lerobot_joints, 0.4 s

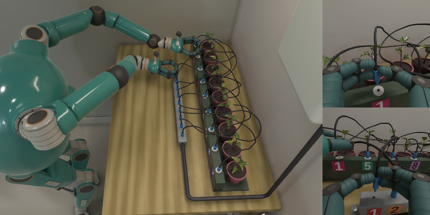R joints 119 -5 -118 50 40 -93 -153, 665 70 93, 89 -45 -11, -44 -89 13, 5, tips 0 -11 129, 12 10 131, -12 11 131. L joints 96 54 -87 71 126 19 50, 805 131 135, 88 -46 -8, -47 -87 -13, 5, tips 0 12 129, 12 -10 130, -12 -11 131. Torso joints 401. Base. Camera 262 -801 1009, 21 58 -78, 94 -34 -1
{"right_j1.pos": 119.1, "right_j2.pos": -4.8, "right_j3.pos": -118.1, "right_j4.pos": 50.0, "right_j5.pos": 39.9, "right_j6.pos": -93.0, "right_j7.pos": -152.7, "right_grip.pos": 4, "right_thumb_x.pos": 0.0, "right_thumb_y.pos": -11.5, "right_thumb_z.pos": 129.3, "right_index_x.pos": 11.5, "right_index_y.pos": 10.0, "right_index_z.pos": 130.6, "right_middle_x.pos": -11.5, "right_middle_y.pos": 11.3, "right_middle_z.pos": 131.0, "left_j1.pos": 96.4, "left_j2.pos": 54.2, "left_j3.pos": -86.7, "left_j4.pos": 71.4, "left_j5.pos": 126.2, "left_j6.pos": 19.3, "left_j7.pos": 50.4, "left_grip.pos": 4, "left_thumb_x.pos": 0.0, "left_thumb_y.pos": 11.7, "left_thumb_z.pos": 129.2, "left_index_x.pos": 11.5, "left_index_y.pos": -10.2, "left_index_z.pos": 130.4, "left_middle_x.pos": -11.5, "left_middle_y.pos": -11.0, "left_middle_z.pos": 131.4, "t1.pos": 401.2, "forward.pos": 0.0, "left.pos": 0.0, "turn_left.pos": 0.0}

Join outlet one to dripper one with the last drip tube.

{"right_j1.pos": 118.1, "right_j2.pos": -6.3, "right_j3.pos": -119.0, "right_j4.pos": 47.2, "right_j5.pos": 39.5, "right_j6.pos": -93.0, "right_j7.pos": -153.9, "right_grip.pos": 0, "right_thumb_x.pos": 0.0, "right_thumb_y.pos": -6.2, "right_thumb_z.pos": 126.9, "right_index_x.pos": 11.5, "right_index_y.pos": 6.1, "right_index_z.pos": 128.5, "right_middle_x.pos": -11.5, "right_middle_y.pos": 5.3, "right_middle_z.pos": 127.7, "left_j1.pos": 94.3, "left_j2.pos": 53.4, "left_j3.pos": -84.2, "left_j4.pos": 70.9, "left_j5.pos": 124.2, "left_j6.pos": 20.4, "left_j7.pos": 50.2, "left_grip.pos": 0, "left_thumb_x.pos": 0.0, "left_thumb_y.pos": 7.5, "left_thumb_z.pos": 127.1, "left_index_x.pos": 11.5, "left_index_y.pos": -6.9, "left_index_z.pos": 128.4, "left_middle_x.pos": -11.5, "left_middle_y.pos": -5.1, "left_middle_z.pos": 128.4, "t1.pos": 401.2, "forward.pos": -0.1, "left.pos": 0.0, "turn_left.pos": 0.0}
